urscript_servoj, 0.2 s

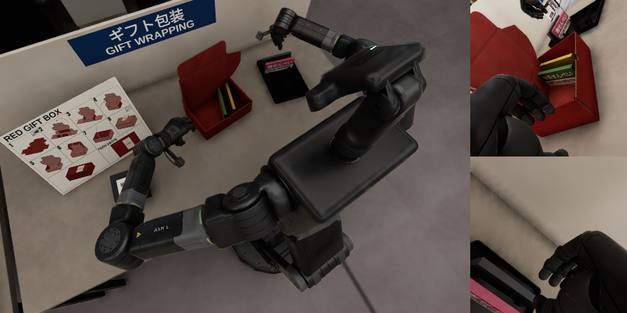R joints 58 42 -58 73 33 -77 40, 586 -383 913, -18 -23 -96, 95 -31 -10, 18, tips 15 30 125, 21 63 126, 4 63 125, -13 64 122, -27 66 109. L joints 44 63 -66 103 108 -33 -58, 428 192 905, 18 -24 -95, -33 90 -29, 45, tips 15 -17 124, 21 -77 125, 4 -77 125, -13 -78 122, -27 -79 109. Torso joints 369. Base. Camera -60 317 1818, 31 -23 -92, -57 -82 1
servoj([1.0040, 0.7248, -1.0164, 1.2686, 0.5728, -1.3390, 0.6962]) # right
rq_move(206) # right
set_thumb([0.015, 0.030, 0.125]) # right
set_index([0.021, 0.063, 0.126]) # right
set_middle([0.004, 0.063, 0.125]) # right
set_ring([-0.013, 0.064, 0.122]) # right
set_little([-0.027, 0.066, 0.109]) # right
servoj([0.7729, 1.1027, -1.1553, 1.8051, 1.8808, -0.5789, -1.0112]) # left
rq_move(135) # left
set_thumb([0.015, -0.017, 0.124]) # left
set_index([0.021, -0.077, 0.125]) # left
set_middle([0.004, -0.077, 0.125]) # left
set_ring([-0.013, -0.078, 0.122]) # left
set_little([-0.027, -0.079, 0.109]) # left
set_torso([0.369])
set_base([0.000, 0.000, 0.0000])

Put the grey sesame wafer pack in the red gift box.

servoj([0.9840, 0.7039, -1.0211, 1.2288, 0.5576, -1.3111, 0.7050]) # right
set_thumb([0.015, 0.030, 0.124]) # right
set_index([0.021, 0.062, 0.126]) # right
rq_move(134) # left
set_thumb([0.015, -0.016, 0.124]) # left
set_middle([0.004, -0.078, 0.125]) # left
set_little([-0.028, -0.079, 0.109]) # left
set_base([0.000, 0.000, -0.0002])
